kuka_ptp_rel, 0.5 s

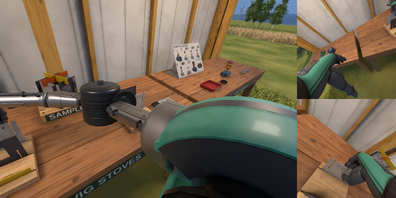R joints 85 15 -80 58 41 -73 67, 700 -98 116, 6 -3 -100, 94 -33 7, 11, tips 15 33 124, 21 60 125, 4 59 125, -13 58 122, -27 61 109. L joints 1 72 52 118 82 -105 14, 360 445 341, 0 0 -100, -100 -1 0, 96, tips 15 12 123, 21 -106 124, 4 -106 125, -13 -107 122, -28 -104 102. Torso joints 281. Base. Head -59 30. Camera 86 -77 506, 40 -74 -54, -85 -52 7

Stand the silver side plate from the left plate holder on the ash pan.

R: PTP_REL {A1 -0.76, A2 -0.20, A3 -0.13, A4 -0.31, A5 -0.57, A6 0.62, A7 0.39}
R: GRIP(0.0)
R: SET_thumb({thumb_x 0.2, thumb_y 5.5, thumb_z 0.1})
R: SET_index({index_x 0.0, index_y -7.4, index_z 0.3})
R: SET_middle({middle_x 0.0, middle_y -7.0, middle_z 0.2})
R: SET_ring({ring_x -0.1, ring_y -3.9, ring_z -0.6})
R: SET_little({little_x -0.4, little_y -5.8, little_z 0.1})
L: PTP_REL {A1 -0.01, A2 0.05, A3 -0.05, A4 -0.01, A5 0.01, A6 0.05, A7 0.03}
